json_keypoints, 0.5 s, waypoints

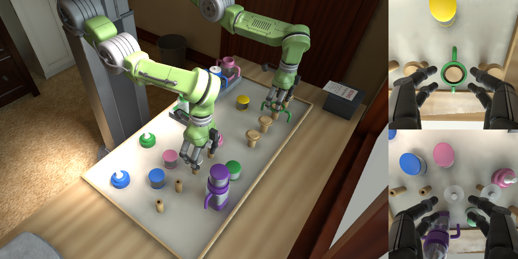R 573 -215 113, 0 0 -100, -1 100 0, 57, tips 18 -36 147, 18 37 147, -18 37 146, -18 -37 146. L 636 182 87, 0 0 -100, -1 100 0, 62, tips 18 39 146, 18 -39 146, -18 -39 146, -18 39 147. Base. Camera 883 -626 760, -43 54 -72, 78 62 0
{"right": {"points": [573.1, -214.9, 233.2, 573.2, -253.3, 113.2, 572.5, -176.4, 113.2], "thumb": [18.1, -36.2, 146.7], "index": [18.4, 36.6, 146.6], "middle": [-18.4, 36.8, 146.3], "ring": [-18.4, -36.9, 146.5]}, "left": {"points": [635.9, 181.0, 207.5, 635.3, 222.6, 87.7, 636.4, 140.4, 87.3], "thumb": [18.0, 39.4, 146.1], "index": [18.4, -38.9, 146.2], "middle": [-18.4, -38.9, 146.1], "ring": [-18.4, 38.7, 146.8]}, "base": [0.0, 0.0, 0.000]}

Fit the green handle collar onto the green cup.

{"right": {"points": [572.4, -213.1, 233.5, 572.2, -251.5, 113.4, 572.1, -174.3, 113.6], "thumb": [18.1, -36.7, 147.2], "index": [18.4, 37.9, 146.3], "middle": [-18.4, 37.0, 146.7], "ring": [-18.4, -37.1, 146.6]}, "left": {"points": [635.8, 183.5, 207.5, 635.4, 224.2, 87.3, 636.5, 141.6, 87.7], "thumb": [17.9, 39.5, 146.1], "index": [18.4, -39.2, 146.2], "middle": [-18.4, -39.2, 146.2], "ring": [-18.4, 39.2, 145.9]}, "base": [0.5, 0.2, 0.000]}
